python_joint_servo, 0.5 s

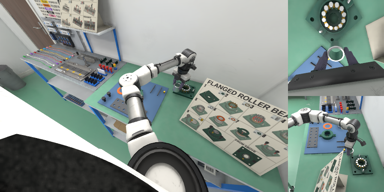R joints -47 88 82 87 -88 -98 -9, 808 36 946, 0 0 -100, -51 -86 0, 52. Torso joints 650. Base. Head 26 50. Camera 240 34 1437, 58 28 -77, 44 -90 0
arm.servo_j([-0.816, 1.532, 1.429, 1.518, -1.528, -1.709, -0.160])
arm.gripper.move(0.052)
torso.move(0.650)
base.move(0.000, 0.000, 0.000)
head.move(0.451, 0.871)

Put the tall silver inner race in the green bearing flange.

arm.servo_j([-0.536, 1.559, 1.447, 1.156, -1.510, -1.673, -0.080])
arm.gripper.move(0.044)
torso.move(0.652)
head.move(0.449, 0.871)
